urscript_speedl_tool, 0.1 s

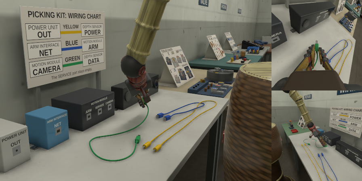R 37 322 1061, 16 66 73, 89 -42 18, 13. Base. Camera 405, 0 25 97, 100 -1 0

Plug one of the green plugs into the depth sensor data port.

speedl(in_tool([0.082, 0.090, 0.180, -0.38, 0.34, -0.91]), a=5)
rq_move(254)
set_base([0.000, 0.000, 0.00])
